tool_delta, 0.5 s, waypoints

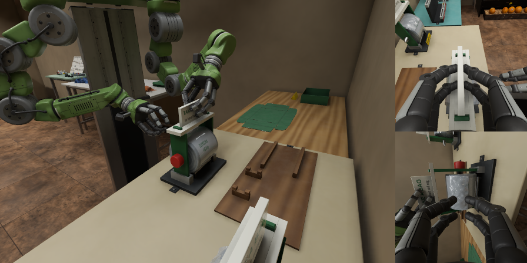R -136 262 628, 78 34 -52, -29 94 19, 13, tips 18 -15 146, 18 15 146, -18 15 147, -18 -15 147. L -22 180 555, -40 69 -61, -81 4 58, 3, tips 19 8 146, 18 -11 146, -18 -9 145, -18 10 145. Base. Camera 400, -2 41 91, 100 4 0

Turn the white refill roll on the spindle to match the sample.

R527522561500500500501t500499501i500500500m500500500r500500500 L491501508499499499497t500470481i500541471m500538474r500463475 B500500500
